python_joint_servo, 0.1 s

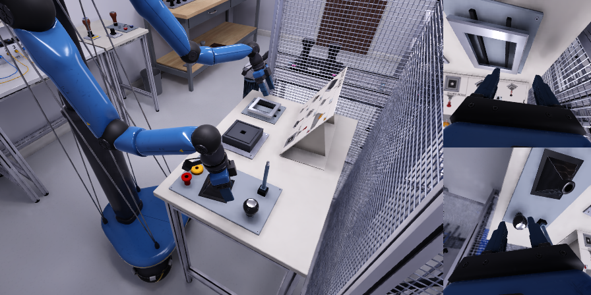R joints 5 14 97 7 -98 -23, 568 -232 145, 24 9 -97, -34 94 0, 44. L joints 39 26 63 26 -72 -57, 590 509 82, 50 -13 -86, 25 97 0, 70. Torso joints 845. Base. Camera 686 -707 786, -20 70 -68, 96 28 0
right.servo_j([0.086, 0.252, 1.692, 0.117, -1.704, -0.407])
right.gripper.move(0.044)
left.servo_j([0.678, 0.462, 1.103, 0.446, -1.254, -1.002])
left.gripper.move(0.070)
torso.move(0.845)
base.move(0.000, 0.000, 0.000)

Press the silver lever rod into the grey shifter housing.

right.servo_j([-0.008, 0.293, 1.647, 0.126, -1.655, -0.365])
left.servo_j([0.677, 0.462, 1.104, 0.444, -1.254, -0.999])
